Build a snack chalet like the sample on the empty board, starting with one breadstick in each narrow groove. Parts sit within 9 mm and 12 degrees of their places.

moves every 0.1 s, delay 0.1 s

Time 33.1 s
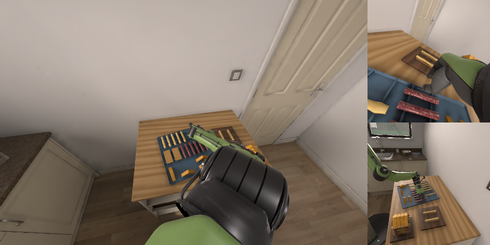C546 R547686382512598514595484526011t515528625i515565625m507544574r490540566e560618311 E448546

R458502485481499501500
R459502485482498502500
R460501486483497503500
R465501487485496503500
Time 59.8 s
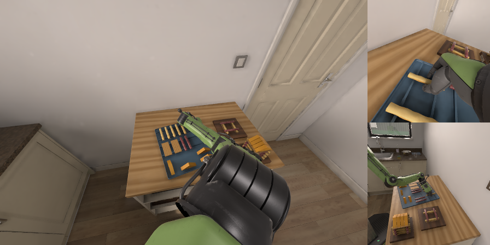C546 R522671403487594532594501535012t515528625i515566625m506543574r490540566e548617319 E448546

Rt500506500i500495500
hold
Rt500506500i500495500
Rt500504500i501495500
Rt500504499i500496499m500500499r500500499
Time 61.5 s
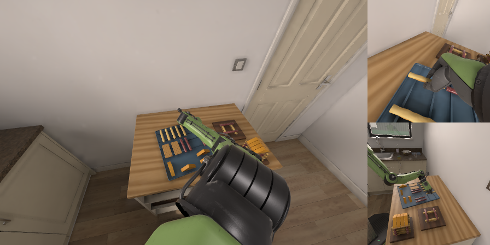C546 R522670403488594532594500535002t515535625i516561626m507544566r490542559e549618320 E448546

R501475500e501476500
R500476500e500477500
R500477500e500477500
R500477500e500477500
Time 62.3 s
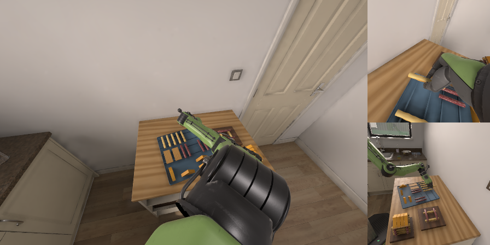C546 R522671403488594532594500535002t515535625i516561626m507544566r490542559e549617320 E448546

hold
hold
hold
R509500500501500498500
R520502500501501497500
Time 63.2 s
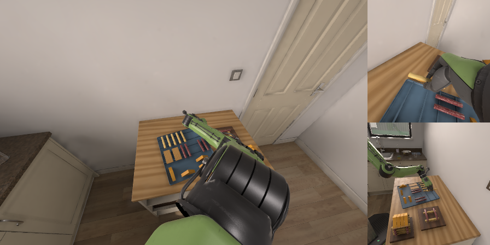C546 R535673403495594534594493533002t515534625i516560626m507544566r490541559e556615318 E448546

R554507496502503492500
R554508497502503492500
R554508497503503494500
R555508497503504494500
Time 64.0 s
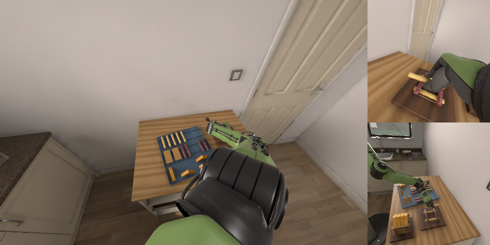C546 R580680401515590541594474524002t515534625i516560626m507544566r490541559e572607315 E448546

R536505497503504499500
R526503498502503500500
R514501499
hold
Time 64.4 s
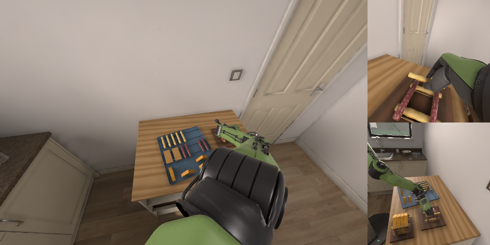C546 R596683400517588544595473518002t515534625i516560626m507544566r490541559e573606314 E448546

hold
hold
hold
R500505498501500502500
R499510497502500504500
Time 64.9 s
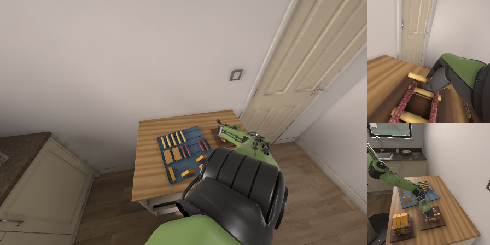C546 R597683400518588544594472517002t515534625i516560626m507544566r490541559e574606314 E448546

R500512497500501504500
R499509499
R499507500498500501500
R499505500
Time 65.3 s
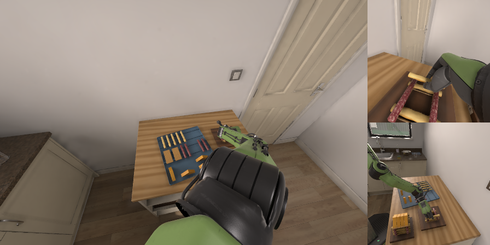C546 R597687400514589544596477517002t515534625i516560626m507544566r490541559e572608314 E448546

R500503500499500500500
hold
hold
hold
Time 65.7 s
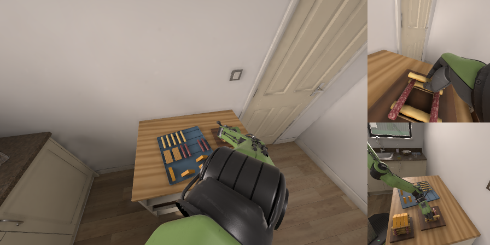C546 R597688400513589543596477517003t515534625i516561626m507544566r490541559e570609314 E448546

Rt501503499i501496499
Rt500501500i500499500
Rt500499500i500502500
Rt500498500i500503500
Rt500496500i500504500
Rt500494500i499504500m500500502r500500502
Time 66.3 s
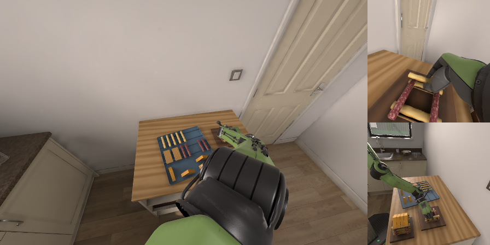C546 R597688400513589543596477517006t515532625i516563626m507544566r490541559e570609314 E448546

Rt500496500i499502500m500500505r500499504
Rm500500505r500499505
Rm500500505r500499504
Rm500500502r500500503
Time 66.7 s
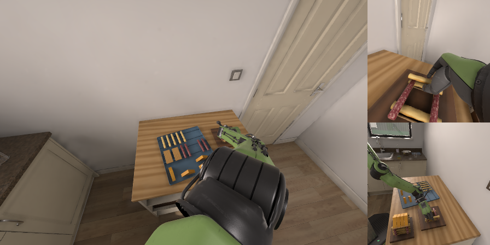C546 R597688400514589543596477517012t515528625i515566626m507543571r490540563e570609314 E448546

Rm500500502
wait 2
R500492500501500498500
R499484500502500497500
R499480500503499496500
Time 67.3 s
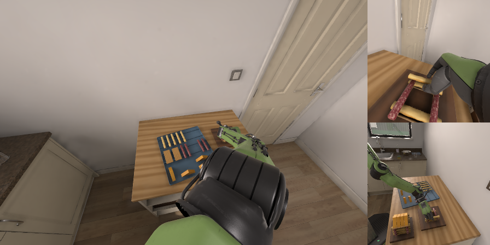C546 R597687399514589543596476517012t515528625i515566626m507543574r490541566e571608314 E448546

R499483499503499497500
R500489499502500498500
hold
R499499500
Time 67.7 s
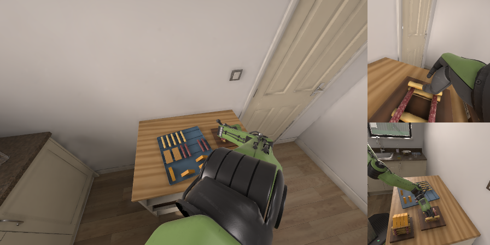C546 R597680400518587547594471517012t515528625i515566626m507543574r490541566e576604314 E448546

hold
B500500501
B500500510
B500500526
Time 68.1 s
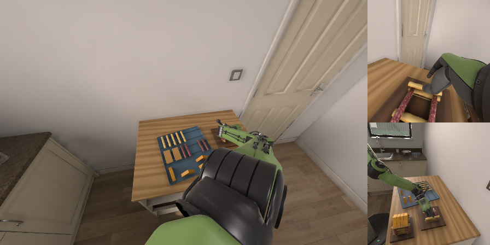C546 R597680400518587547594471516012t515528625i515566626m507543574r490541566e576604314 E448546

R498500501 B500500545
B500500559
R497499501 B500500567
R498499500 B500500568
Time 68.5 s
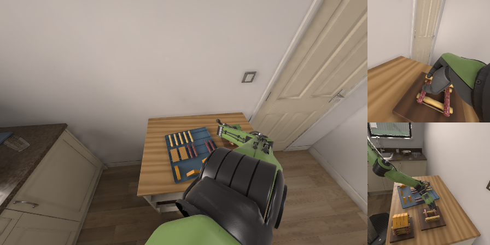C546 R597680400518587547594472517012t515528625i515566626m507543574r490541566e576604314 E448546

B500500562
B500500549
R501500499 B500500533
R502500499
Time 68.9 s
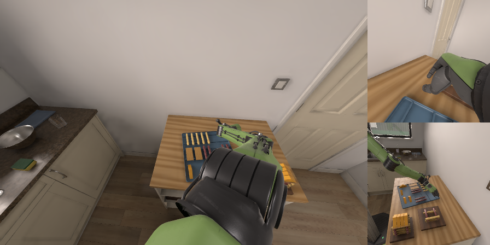C546 R597680400518587546594471516012t515528625i515566626m507543574r490541566e576604314 E448546

R503500498
hold
hold
hold
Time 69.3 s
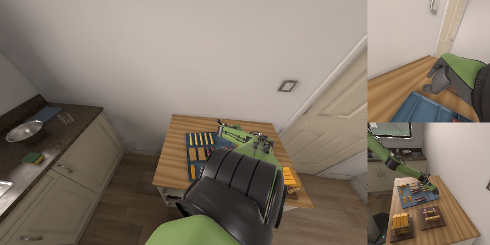C546 R597680399518587547594471516012t515528625i515566626m507543574r490541566e576604314 E448546

hold
R486501498497502499500
R472503496494504499500
R458505494491507500500
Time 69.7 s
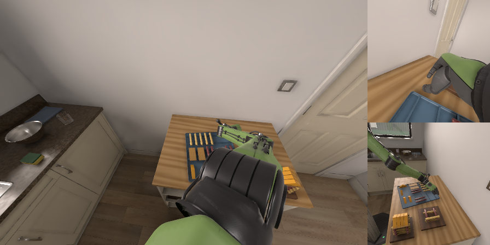C546 R596680399519587545594471516012t515528625i515566626m507543574r490541566e576605314 E448546

R452505494489509501500
R450506494487511502500
R452505494486511504500
R454506495485509505500
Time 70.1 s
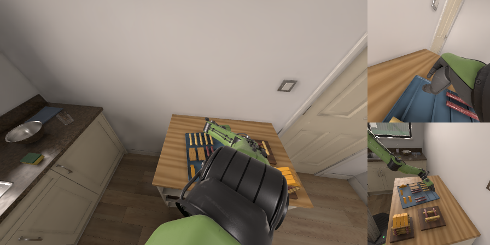C546 R577683396523593529596474509012t515528625i515566626m507543574r490541566e563611317 E448546

R455505495485507506500
R457505495485504506500
R459505495487502507500
R467504495490500506500
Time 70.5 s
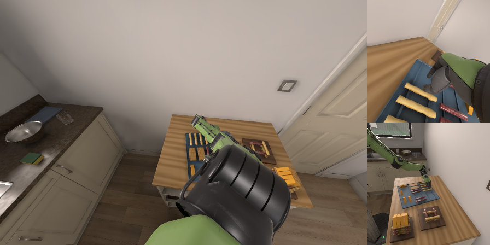C546 R558685393517598507598483503012t515528625i515566626m507543574r490541566e546614323 E448546

R476503496493499504500
R488502498
R496501500499500501500
hold
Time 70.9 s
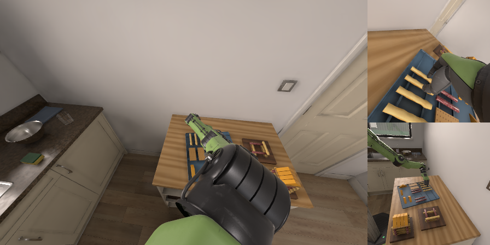C546 R547686391511599496599489505012t515528625i515566626m507543574r490541566e538614325 E448546

R500500500
R500501500
R500505499500500501500
R500511499501500502500
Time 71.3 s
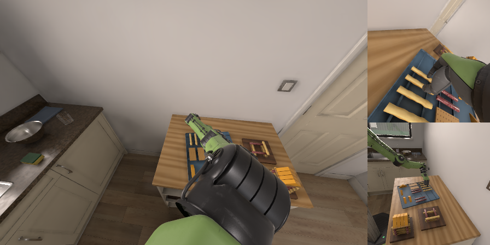C546 R547687391511599496599490505012t515528625i515566626m507543574r490541566e537614326 E448546

R501514499502500502500
R501514499502500502500
R500511499502500502500
R500509500502500502500
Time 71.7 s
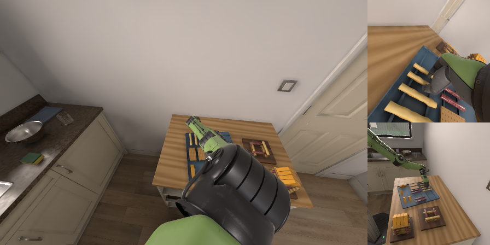C546 R547692391508600498600492505012t515528625i515566626m507543574r490541566e535614325 E448546

R500507500
R500505500501500501500
R500503500
hold
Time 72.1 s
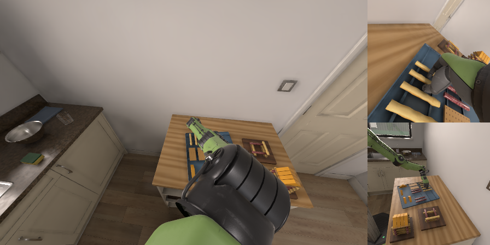C546 R547695391506600499600494505012t515528625i515566626m507543574r490541566e534614325 E448546

hold
hold
Rt500507500i501493500
hold
Rt500507499i501493499
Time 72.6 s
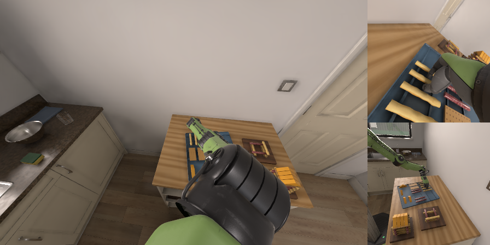C546 R547695391506600499600494505007t515531625i515562626m507543574r490541566e534614325 E448546

Ri500495498
Rt501507498i501493498m500500497r500500498
Rr500500497
Rm500500497r500500497
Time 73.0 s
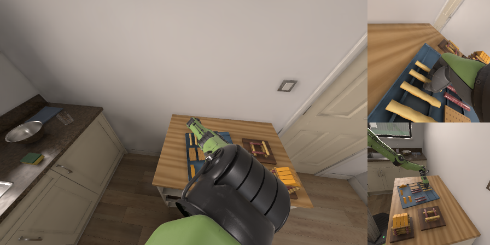C546 R547695391506600499600494505003t515533625i516560626m507543572r490541564e534614325 E448546

Rm500500497r500500497
Rt500506498m500500497r500500497
hold
Rm500501498r500501498
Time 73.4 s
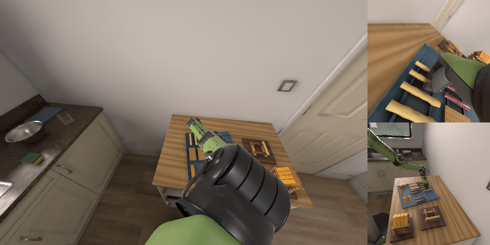C546 R547695391506600499600494505003t515533624i516560626m507544568r490541560e534614325 E448546

R499496500500500499500
R499489500500500498500
R499483499499500497500
R500481499499501496500
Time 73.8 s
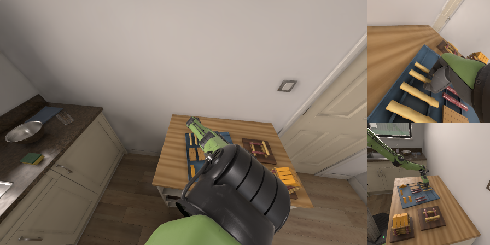C546 R547693391508600499600492505004t515533624i516560626m507545567r490542559e535615325 E448546

R500485499
R500493500500500499500
hold
hold
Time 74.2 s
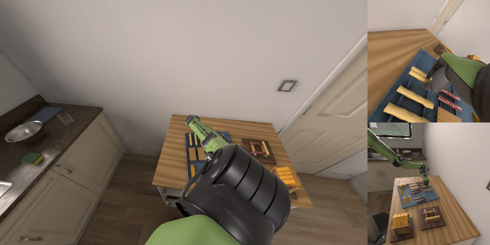C546 R547688391511599499599489504004t515533624i516560626m507545567r490542559e538615324 E448546

hold
B500500496
B500500483
B500500464
R502500499 B500500447
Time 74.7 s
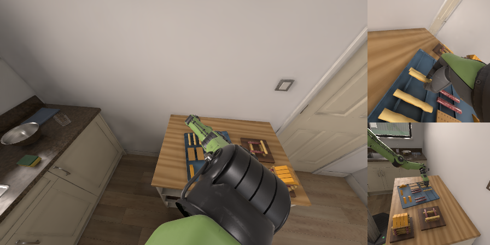C546 R548688391511599499599489505004t515533624i516560626m507545567r490542559e537615325 E448546

B500500437
R502500500 B500500433
B500500435
B500500444
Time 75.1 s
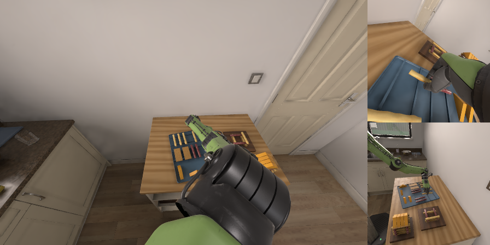C546 R548688391511599498599489504004t515533624i516560626m507545567r490542559e535615325 E448546

B500500459
B500500477
R498499499
Rt502506498m500500499
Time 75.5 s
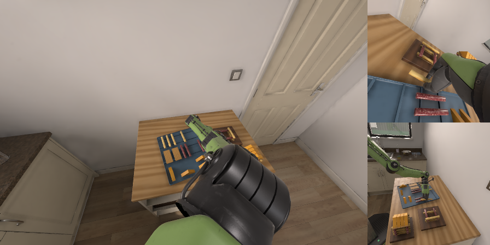C546 R547688391511599499599489505004t515533624i516560626m507545567r490542559e537615325 E448546

R498499499
hold
hold
hold
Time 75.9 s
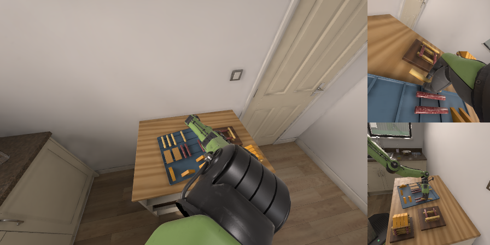C546 R547688391511599499599489505004t516533624i516560626m507545566r490542559e538615324 E448546

R513497502499499498500
R528495505499498496500
R543492508499497494500
R549491510498496494500
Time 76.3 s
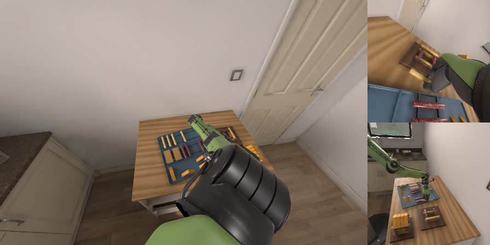C546 R555686392515599498599486507004t516533624i516560626m507545566r490542559e541614325 E448546

R550491510498495494500
R545492508499495495500
R535493506500495495500
R525494504500496496500t500506499
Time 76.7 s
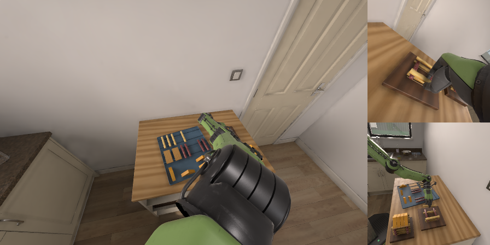C546 R575683396523597497597478513004t516533624i516560626m507545566r490542559e547610327 E448546

R513497502
hold
R500500500
hold
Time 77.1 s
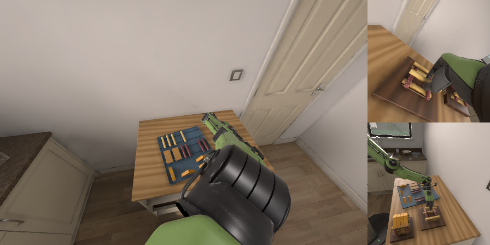C546 R580682397525597498596476516004t516533625i516560626m507545566r490542559e549608327 E448546

R500501499
R500505500500500502500
R500511500500499503500
R500511501500499504500
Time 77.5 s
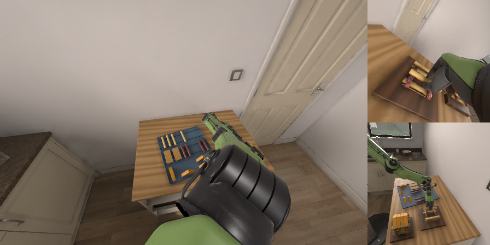C546 R580684397523597497596477516004t516533625i516560626m507545566r490542559e549609327 E448546

R500509500499499503500
R500507500500499502500
R500506499500499502500
hold
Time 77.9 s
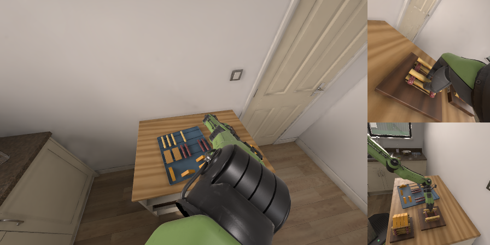C546 R580687397520598497597481518004t516533625i516560626m507545566r490542559e546608328 E448546

hold
hold
Rt500504499i501495499
Rt500501500i500498500
Rt500499500i500501500
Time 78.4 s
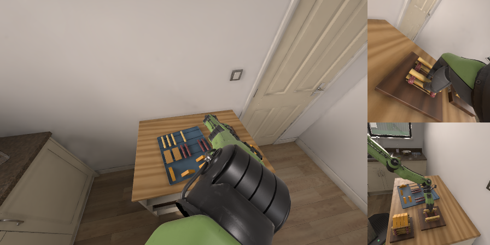C546 R580688397519598497597482518004t516533625i516560626m507545566r490542559e545608329 E448546

Rt500498500i500502500
Rt500497500i499503500
Rt500496500i499504500
Ri499504500m500500502r500499503
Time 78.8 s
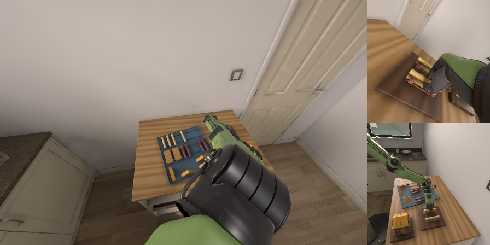C546 R580688397519598497597482518007t515531625i516562626m507545566r490542559e545608329 E448546

Ri500503499r500499505
Rm500498505r500499505
Rr500500504
Rm499500505
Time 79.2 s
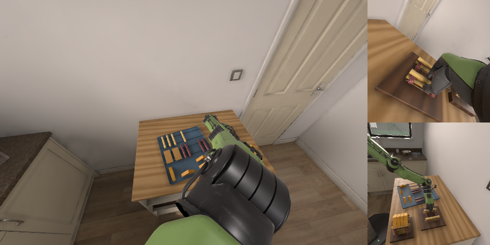C546 R580688397519598497597482518012t515528625i515566625m507544569r490540564e545608329 E448546

Rm499500502r500500501
Rm500501502
hold
hold
R498491500497501499500i500499500
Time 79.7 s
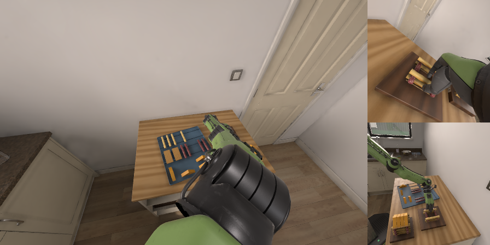C546 R580688397519598497597482518012t515528625i515566625m507544574r490540566e545608329 E448546

R493483499494502498500
R479483494491503498500
R464489486489503499500
R453496480489502501500
